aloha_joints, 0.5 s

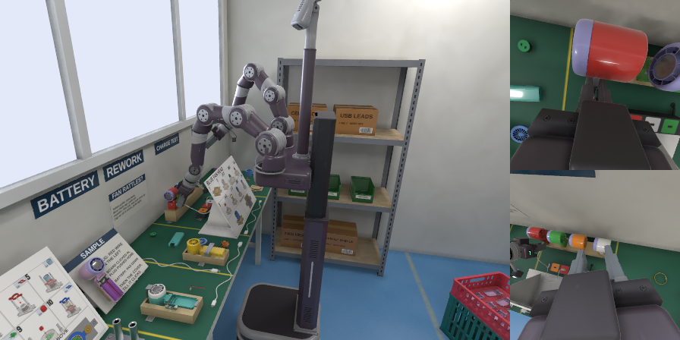R joints 18 19 16 125 -56 -32 22, 488 -224 315, 67 25 -70, 35 -94 0, 36. L joints -15 54 25 89 27 -14 -13, 520 89 87, 42 0 -91, -1 -100 0, 11. Torso joints 835. Base. Camera -112 1308 744, 19 -92 -33, -98 -21 2
[-0.264, 0.947, 0.431, 1.558, 0.473, -0.238, -0.233, 0.12, 0.311, 0.338, 0.284, 2.188, -0.973, -0.562, 0.387, 0.38, 0.835, 0.000, 0.000, 0.000]

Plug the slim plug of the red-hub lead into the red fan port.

[-0.262, 0.950, 0.430, 1.550, 0.475, -0.239, -0.234, 0.00, 0.311, 0.337, 0.283, 2.188, -0.973, -0.562, 0.387, 0.38, 0.835, 0.000, 0.000, 0.000]
